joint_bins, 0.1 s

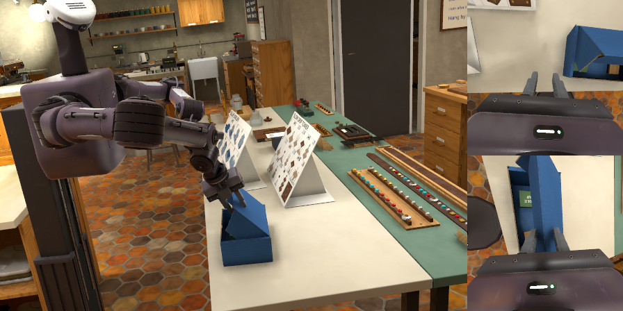R joints 96 41 -115 117 -44 -17 65, 461 -46 159, 31 35 -88, 94 1 34, 34. L joints 72 60 -91 132 -75 -39 158, 400 192 148, 40 0 -92, 2 -100 1, 30. Torso joints 856. Base. Camera 525 -1221 687, -4 95 -30, 99 1 -11

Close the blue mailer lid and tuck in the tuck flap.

124 130 121 135 143 107 117 76 128 128 128 128 128 128 128 69 128 128 128 128
